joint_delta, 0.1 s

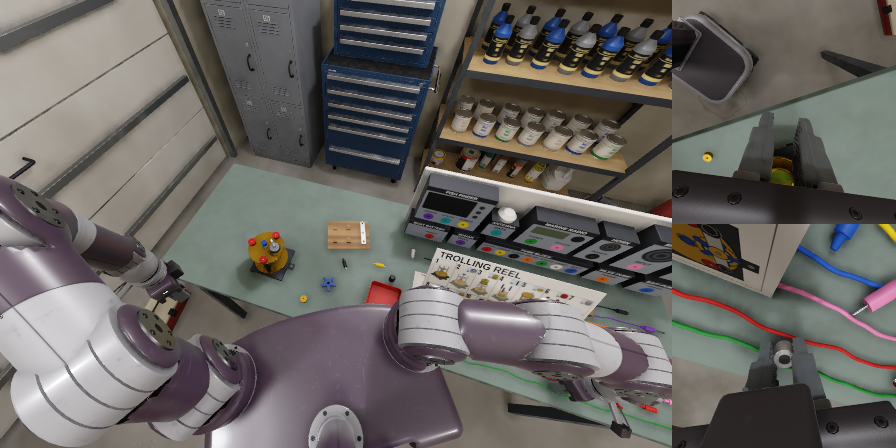R joints 112 77 19 47 0 36 -114, -129 -654 21, 0 -1 -100, 4 -100 1, 19. L joints 32 6 40 113 0 21 -91, 303 338 241, 0 1 -100, 87 50 1, 22. Torso joints 897. Base. Camera 7 -17 899, 53 -12 -84, -22 -98 0

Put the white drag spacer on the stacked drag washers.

R492405535575499486506481 L501501500499501500498500
